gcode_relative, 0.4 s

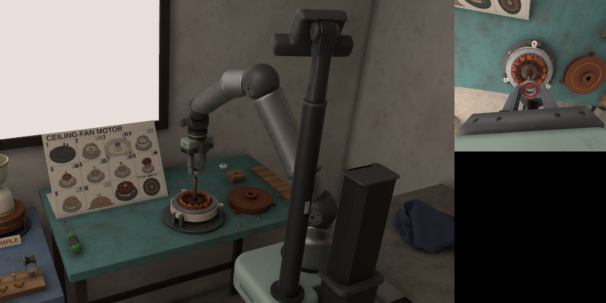R 516 148 995, -2 -1 -100, 26 -97 0, 39. Camera -845 798 1748, 79 -45 -41, -47 -88 6

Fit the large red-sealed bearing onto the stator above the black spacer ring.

G91 G1 X0.6 Y3.5 Z-11.2 A0.0 B0.0 C0.0 S29.1
